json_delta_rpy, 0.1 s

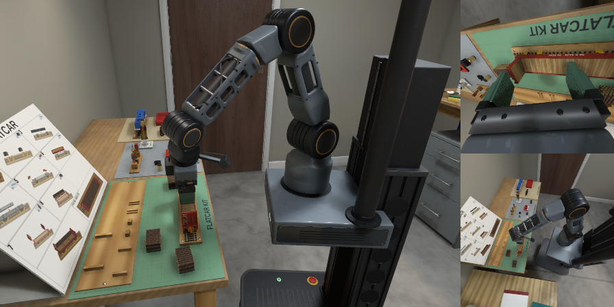R 414 149 72, 6 -31 -95, -21 92 -32, 90. Base. Camera 274 815 477, 3 -91 -42, -100 -4 1

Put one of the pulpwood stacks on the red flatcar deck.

{"arm": {"position": {"x": 2.2, "y": -3.5, "z": 8.1}, "rotation": {"roll": 0.4, "pitch": 0.3, "yaw": -0.5}, "grip": 0.53}}
